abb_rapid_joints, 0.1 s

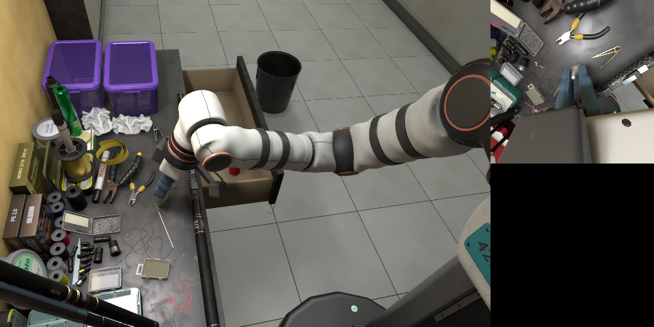R joints 8 30 106 27 -90 37, 465 -343 773, 37 -4 -93, -47 -87 -15, 12. Torso joints 690. Camera 446 64 1344, -21 -61 -77, -97 21 10
MoveAbsJ [8.3,30.0,105.6,26.6,-90.5,37.0], vmax, fine, tool0;
g_MoveTo 11.5;
Set_torso [690.0];

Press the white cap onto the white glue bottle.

MoveAbsJ [8.4,30.1,105.3,26.7,-90.3,36.9], vmax, fine, tool0;
g_MoveTo 21.6;
